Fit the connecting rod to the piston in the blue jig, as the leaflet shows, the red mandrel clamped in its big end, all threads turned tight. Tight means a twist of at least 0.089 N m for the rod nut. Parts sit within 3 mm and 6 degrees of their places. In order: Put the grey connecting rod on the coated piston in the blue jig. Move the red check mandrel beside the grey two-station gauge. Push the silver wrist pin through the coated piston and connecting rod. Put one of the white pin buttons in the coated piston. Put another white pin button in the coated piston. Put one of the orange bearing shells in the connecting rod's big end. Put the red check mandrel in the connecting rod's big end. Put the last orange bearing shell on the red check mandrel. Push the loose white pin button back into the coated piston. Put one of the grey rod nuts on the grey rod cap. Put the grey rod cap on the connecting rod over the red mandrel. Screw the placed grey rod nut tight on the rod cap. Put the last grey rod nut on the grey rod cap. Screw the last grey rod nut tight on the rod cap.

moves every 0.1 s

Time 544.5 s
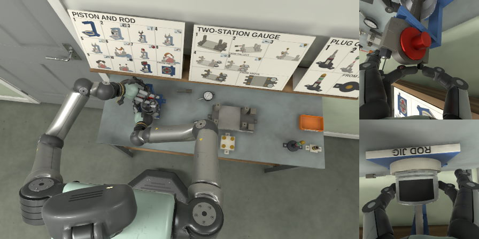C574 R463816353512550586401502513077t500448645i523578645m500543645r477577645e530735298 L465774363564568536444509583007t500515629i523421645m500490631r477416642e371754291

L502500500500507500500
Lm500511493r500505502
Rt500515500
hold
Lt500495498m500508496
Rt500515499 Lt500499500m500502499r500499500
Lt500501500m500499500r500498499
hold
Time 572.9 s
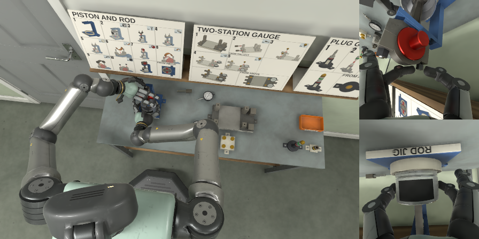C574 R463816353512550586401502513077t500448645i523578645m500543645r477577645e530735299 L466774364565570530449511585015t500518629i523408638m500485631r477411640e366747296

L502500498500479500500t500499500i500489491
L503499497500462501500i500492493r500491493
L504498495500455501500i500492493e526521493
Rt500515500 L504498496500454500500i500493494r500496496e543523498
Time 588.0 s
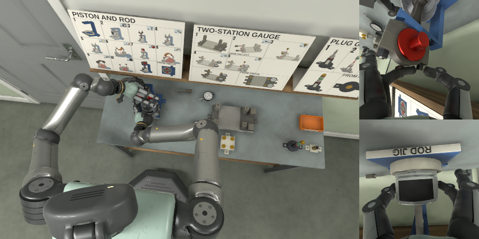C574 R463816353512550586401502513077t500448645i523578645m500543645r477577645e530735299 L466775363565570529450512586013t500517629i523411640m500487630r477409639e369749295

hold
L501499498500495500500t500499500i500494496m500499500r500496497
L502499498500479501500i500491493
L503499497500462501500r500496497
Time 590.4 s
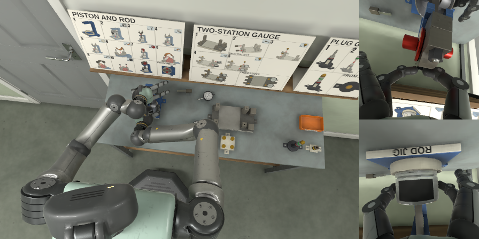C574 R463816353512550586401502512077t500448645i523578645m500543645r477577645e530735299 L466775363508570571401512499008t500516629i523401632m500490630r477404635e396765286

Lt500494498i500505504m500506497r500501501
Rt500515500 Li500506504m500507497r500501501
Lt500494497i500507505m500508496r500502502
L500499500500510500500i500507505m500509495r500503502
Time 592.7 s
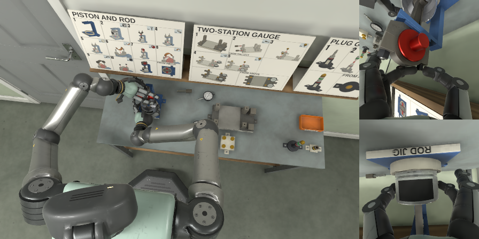C574 R463816353512550586401502513077t500448645i523578645m500543645r477577645e530735299 L465775363565570528449512585010t500516629i523422645m500489630r477417644e369749295

L502499499t500503500m500498500
Lt500501500m500497501
hold
Lm500499500
Li500489494m500499500r500489493
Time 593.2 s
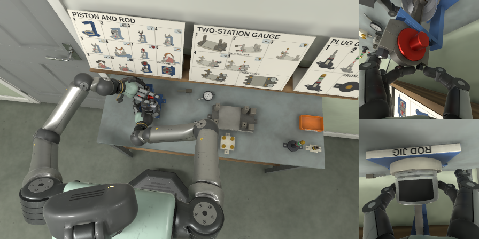C574 R463816353512550586401502513077t500448645i523578645m500543645r477577645e530735299 L466775364565570529449512585014t500517629i523422645m500486630r477418645e369749295

L501500498500486500500i500484491
L502500497500467500500i500483490r500484488
Rt500514500 L504499495500457500500i500487491r500487490
Rt500515499 L504498496501455500500i500492494e532521494
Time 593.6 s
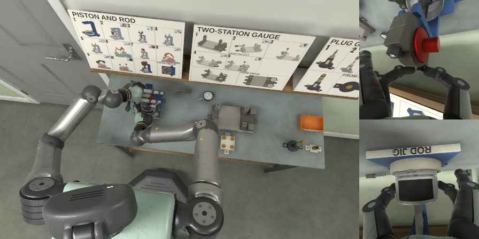C574 R463816353512550586401502513077t500448645i523578645m500543645r477577645e530735299 L466775363549571551420513559014t500517629i523405636m500485630r477408638e371754291

L504498498501453500500i500494496e552524496
L505497499501453500500i500496497r500496497e567528490
Rt500514499 L504497497501467501500i500497498e551520489
Lr500496497e521507496
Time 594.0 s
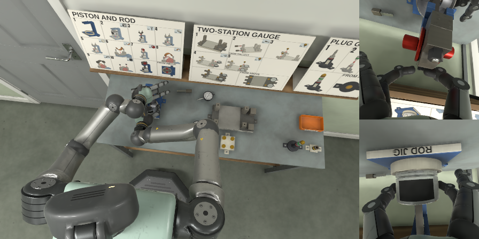C574 R464816353512550586401502512077t500448645i523578645m500543645r477577645e530735299 L466775363509571570401513500014t500517629i523399631m500485630r477403634e394765286

L499499498501497501500r500496496
Rt500515500 L499499499i500498498r500496496
Rt500514500 Lt500499499
Lt500499500r500498498
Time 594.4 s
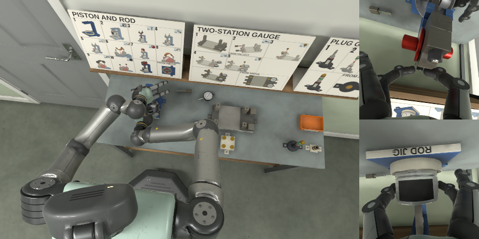C574 R463816353512550586401502513077t500448645i523578645m500543645r477577645e530735299 L466775363508570571401513499014t500517629i523400631m500485630r477403634e395765287

Rt500515500 Lt500498500m500501500r500495495
Lt500495500m500505500
hold
Lt500501500m500505500
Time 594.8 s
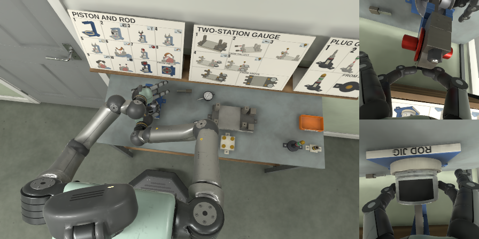C574 R463816353512550586401502513077t500448645i523578645m500543645r477577645e530735299 L466775363508570571401513499008t500515629i523400631m500489630r477402634e395765287

Lm500505500
Lt500498498i500498498m500503498
Lt500496497i500501500m500504497r500498498
Lt500495498i500502501m500503498r500499499
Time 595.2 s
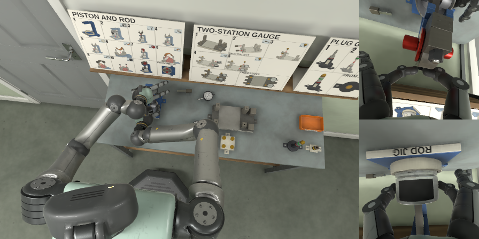C574 R463816353512550586401502513077t500448645i523578645m500543645r477577645e530735299 L466775363508570571401513499008t500516629i523402633m500490630r477403634e395765287

Lt500494498i500502502m500504498r500501500
Li500501501m500505497r500501501
L501499499500501500500i500501501m500506497r500501501
L500499500500513500500t500494497i500502501m500508496r500501500
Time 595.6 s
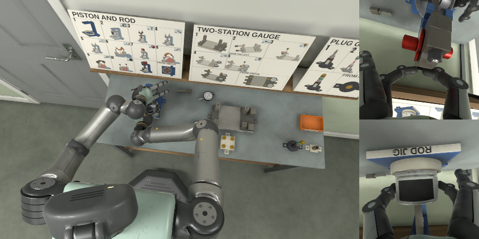C574 R463816353512550586401502513077t500448645i523578645m500543645r477577645e530735299 L466775363509570571401513500007t500515629i523405635m500490630r477406637e395765287

L499500500500527500500i500503502r500502501
L497500500499533500500t500493496i500503502m500509495r500502502e449479511
L497500500499535500500i500506504m500510495r500507504
Rt500514500 L498500501500535500500
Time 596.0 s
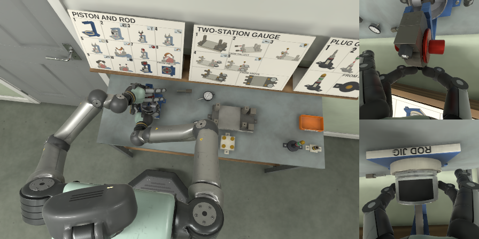C574 R463816353512550586401502513077t500448645i523578645m500543645r477577645e530735299 L466775363542570557413512548007t500515629i523410639m500490630r477411639e376757290

L499500501500535500500i500506504r500506504
Rt500515499 L499500502499535500500i500504503r500506504
L500500502499534500500
L500500501500522499500i500501500r500502501
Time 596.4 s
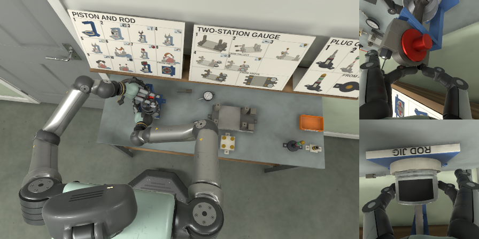C574 R463816353512550586401502512077t500448645i523578645m500543645r477577645e530735299 L465775363564570530447513584007t500515629i523414642m500490630r477417644e369749294

Rt500514500 Li500498498
hold
Lm500510494r500501500
Rt500515500
hold
Lt500494497i500495497m500508495r500502501
Lt500498499i500498499m500503498r500501500
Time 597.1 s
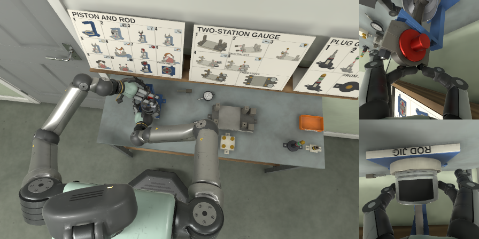C574 R463816353512550586401502513077t500448645i523578645m500543645r477577645e530735299 L465775363566570528449513585007t500515629i523416643m500490630r477419644e368749295

Lt500501500i500500501m500500501r500499500
Li500501501m500499500
Lt500502500
Lt500502500m500498500
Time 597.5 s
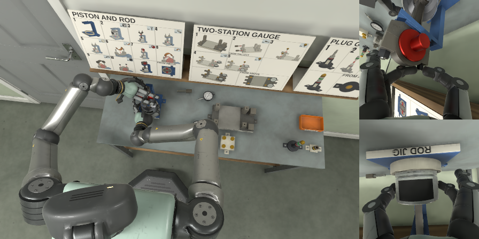C574 R463816353512550586401502513077t500448645i523578645m500543645r477577645e530735299 L465775363566570528449513585009t500516629i523416643m500489630r477417643e368749295

Lt500503500i500497498m500496500r500497498
Lt500502500m500496500
Lt500501500m500496500
Li500499500
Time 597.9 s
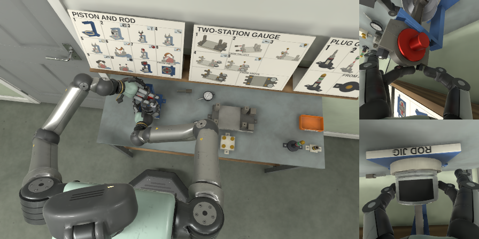C574 R463816353512550586401502513077t500448645i523578645m500543645r477577645e530735299 L466775364566570528449513585015t500518629i523414642m500485630r477415642e368749295

L501499498500498501500i500501501m500499501
L502500498500483501500i500501501
L503500497500465500500i500499500e509520485
Rt500514500 L503499495501456500500t500499500i500494496r500494496
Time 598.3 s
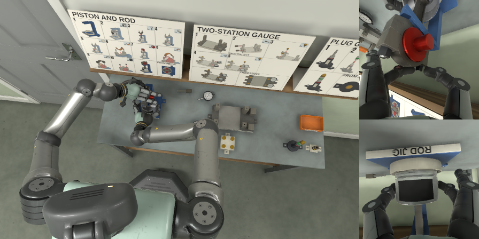C574 R463816353512550586401502513077t500448645i523578645m500543645r477577645e530735299 L466775364556571544429513569016t500518629i523414642m500484631r477414641e370753292

Rt500515499 L504498495501454500500
L505498497501453500500m500501500r500495497
L505498499501455500500i500493495r500492495
Rt500514500 L503497498501470501500i500491493r500491494
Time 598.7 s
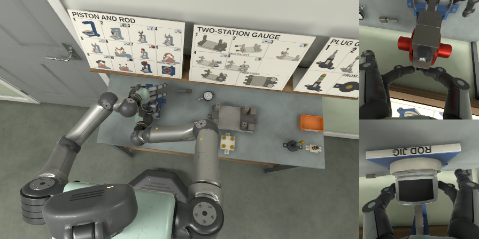C574 R463816353512550586401502513077t500448645i523578645m500543645r477577645e530735299 L466775364516570569401514509015t500517629i523408638m500485631r477407637e390763289

L501498497500488501500i500491493r500492494
Li500495496
Rt500515499 Li500497497r500497497
Lt500499500
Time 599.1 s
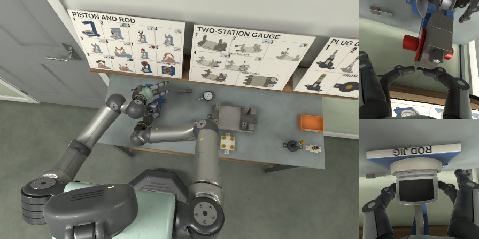C574 R463816353512550586401502513077t500448645i523578645m500543645r477577645e530735299 L466775363508571570401513499014t500517629i523400632m500485631r477400632e396765287

Li500499499
Rt500514500 Li500497497r500497497
hold
hold
Rt500515499
hold
hold
Rt500514500
hold
hold
Rt500515500
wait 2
Li500495496
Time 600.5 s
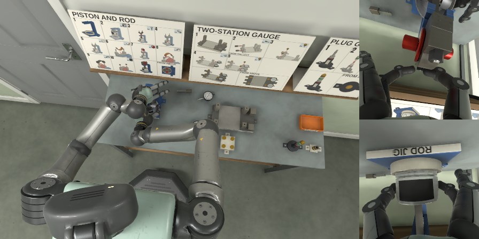C574 R463816353512550586401502513077t500448645i523578645m500543645r477577645e530735299 L466775363508571570401513499014t500517629i523402633m500485631r477402633e396765287

L501498498501500500500t500496500m500504500
Lt500495500m500505500
Rt500515499 Lt500500499m500505500
Lt500501500m500505500
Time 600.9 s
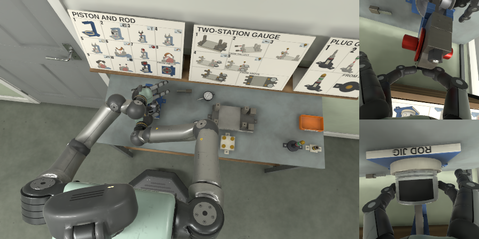C574 R463816353512550586401502513077t500448645i523578645m500543645r477577645e530735299 L466775363508570571401513499008t500515630i523399631m500489631r477402633e396765287

Rt500514499 Lt500500499m500501499
L500498499500502500500t500496498i500500499m500504497r500497497
L499499499500514500500i500502502r500499499
Rt500515500 L498499500500528500500t500495498i500503503m500504498r500501500e448477515
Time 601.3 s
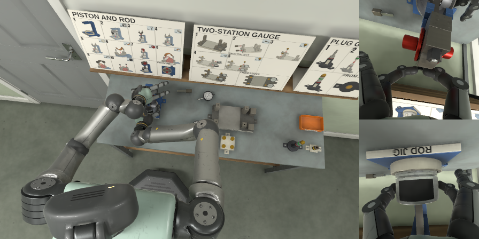C574 R463816353512550586401502512077t500448645i523578645m500543645r477577645e530735299 L466775363511570570401513503008t500516629i523400631m500491630r477402633e391763288

L497500500499534500500i500503502r500501500
Rt500514500 L497500500499535500500t500494497i500503503m500506497r500501501
L498499500500535500500i500504503m500507497r500501500
Rt500515500 L499499501500535500500t500494497i500507505m500508496
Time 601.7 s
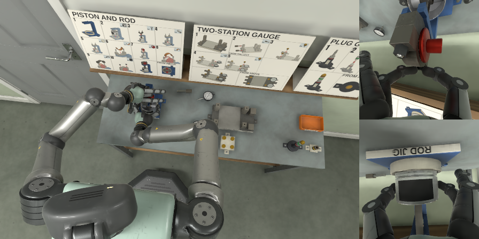C574 R463816353512550586401502513077t500448645i523578645m500543645r477577645e530735299 L466775363546570554417513555008t500515629i523404635m500490630r477407637e371753292

L500500502500536499500m500509496r500501501
L500500502500533499500t500493496i500507504m500510495r500507504
L500499501500521500500i500506504r500507504
Li500506504r500506504
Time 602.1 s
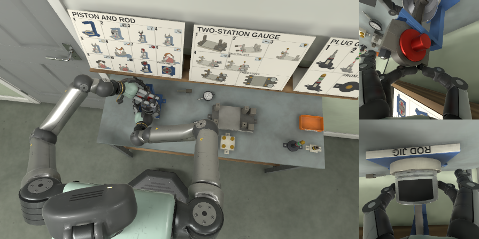C574 R463816353512550586401502513077t500448645i523578645m500543645r477577645e530735299 L465775363565570529449513585007t500515629i523412640m500489630r477412640e367747296

Li500506504r500506503
Rt500515499 L502499500500500500500i500503502r500506503
Li500501500r500504502
Lr500504502
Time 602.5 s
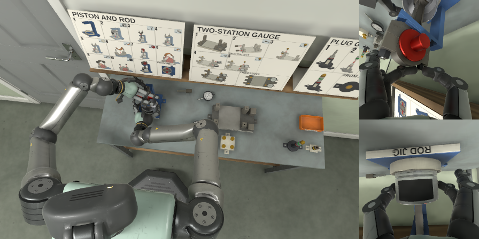C574 R463816353512550586401502513077t500448645i523578645m500543645r477577645e530735299 L465775363566570528450513585007t500515629i523417643m500490630r477418643e367747296

Rt500514500 Lt500495497m500508496
Lt500498499i500499500m500503499r500501500
Lt500501500i500500501m500499500r500498499
Rt500515499
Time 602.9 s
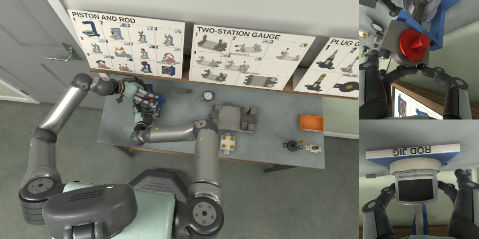C574 R463816353512550586401502512077t500448645i523578645m500543645r477577645e530735299 L465775363566570528450513585008t500515629i523415643m500489630r477420644e367747296

Lt500502500m500499500
L501500499t500502500m500499500
Rt500514500 Lt500503500i500499499m500498500
Li500501500m500497500
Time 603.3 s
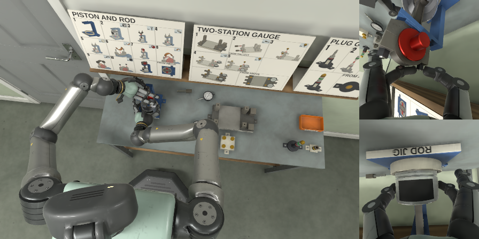C574 R463816353512550586401502513077t500448645i523578645m500543645r477577645e530735299 L466775363566570528449513585011t500516629i523417644m500488630r477418643e367747296

Lt500501500
Rt500515500 Li500495497r500496498
L501499498500497500500t500499500i500491494r500493496
L502499498500481500500i500489493
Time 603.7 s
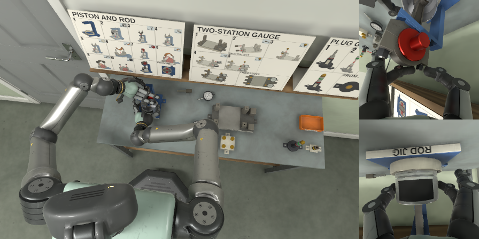C574 R463816353512550586401502513077t500448645i523578645m500543645r477577645e530735299 L466775363565570529448513584015t500518629i523419645m500485630r477415642e367747296

L503499497500463500500i500492495r500492495
L504499495500455500500i500486490r500490493
L504498496501454500500i500489492r500489492e538522497
Rt500515499 L504498498501455500500i500484488r500491493e558527497
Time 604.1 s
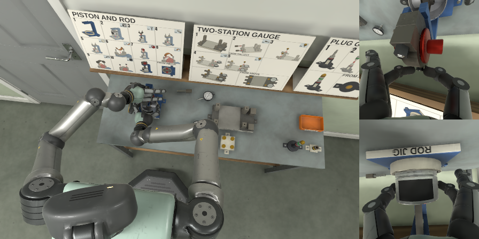C574 R463816353512550586401502513077t500448645i523578645m500543645r477577645e530735299 L466775363542570557413514547014t500517629i523412641m500485630r477407636e375755292

L505498498501458500500r500494495e572532487
L504497498501472501500i500490492r500496497e552522486
Rt500514500 L502499496500487501500r500497498e522507494
Li500498498e503499502
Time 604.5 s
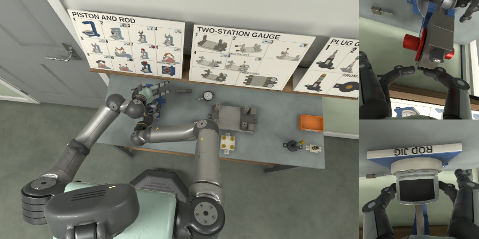C574 R464816353512550586401502513077t500448645i523578645m500543645r477577645e530735299 L466775363509570570401514499014t500517629i523399631m500485630r477398629e395765287

hold
hold
Rt500515499 Li500497498
Lt500499500i500497498
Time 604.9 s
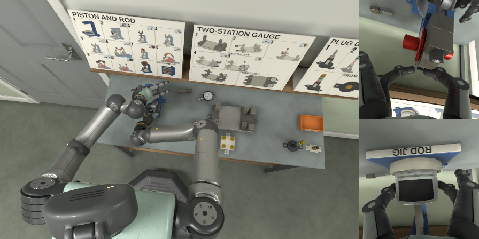C574 R463816353512550586401502513077t500448645i523578645m500543645r477577645e530735299 L466775363509570571401514498014t500517629i523400631m500485630r477398630e395765287

Lt500495500m500504500
hold
Rt500514500 Lt500500499m500505501
Lt500501499m500505500
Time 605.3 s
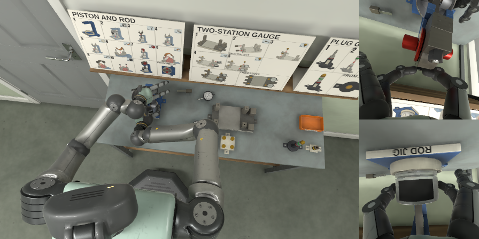C574 R463816353512550586401502513077t500448645i523578645m500543645r477577645e530735299 L466775363509570571401514498008t500515629i523398630m500489630r477399630e395765287

Lt500500499m500501500
Rt500515500 Lt500497499m500502498
Lt500495498i500502501m500503497r500502502
Li500503503r500503503
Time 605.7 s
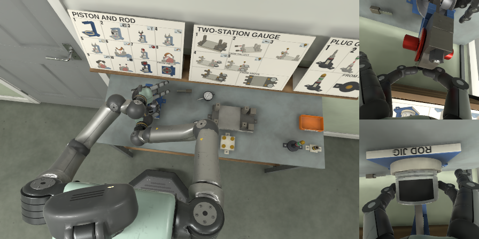C574 R463816353512550586401502513077t500448645i523578645m500543645r477577645e530735299 L466775363509570571401514498008t500515629i523399631m500490630r477399631e395765287

Li500504503m500504498r500504503
Li500504503m500505498r500505504
Li500504503m500504498r500505504
L501498499500501500500i500507505m500505498r500506505
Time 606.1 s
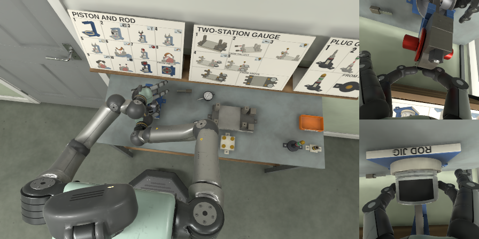C574 R463816353512550586401502513077t500448645i523578645m500543645r477577645e530735299 L466775363509570571401514498008t500515629i523405635m500490630r477404635e395765287

Rt500515499 L500499499500512500500m500504498r500506504
L499499499500526500500i500505503r500503502
L498500500500533500500t500495498i500505503m500506497r500502501
Rt500514500 L497500500500535500500t500494497i500505503m500507496r500504503
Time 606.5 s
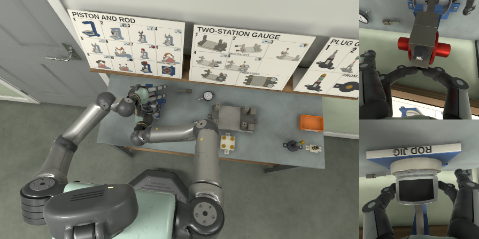C574 R463816353512550586401502513077t500448645i523578645m500543645r477577645e530735299 L466775363530570565405514529008t500515629i523412640m500490630r477409639e380758291

L498499501500535500500i500506503m500508496r500506503
L499499501500535500500t500493497i500505503m500509495r500505503
Rt500515499 L500500501500536500500i500504502r500502501
L500500502499535500500i500504502r500504502
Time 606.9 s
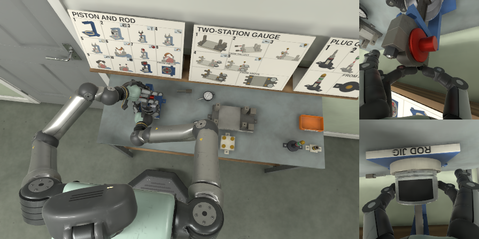C574 R463816353512550586401502513077t500448645i523578645m500543645r477577645e530735299 L465775363558570541433513573008t500515629i523417643m500490630r477415642e367749293

L500499501499524499500
Rt500514500 Li500503501m500510495r500503502
Li500503501r500503501
hold
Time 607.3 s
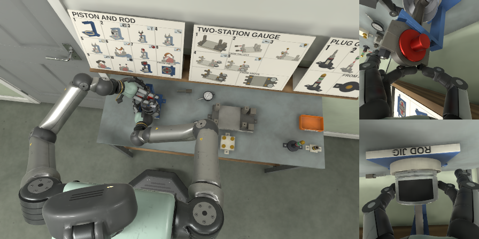C574 R463816353512550586401502513077t500448645i523578645m500543645r477577645e530735299 L465775363566570528449514585007t500514629i523422645m500489630r477419644e366746296

Rt500515500
Lt500495497m500508495r500501500
Lt500498499m500503498r500499500
Lt500501500m500500501
Lm500499500
Lt500502500
Lt500502500m500498500
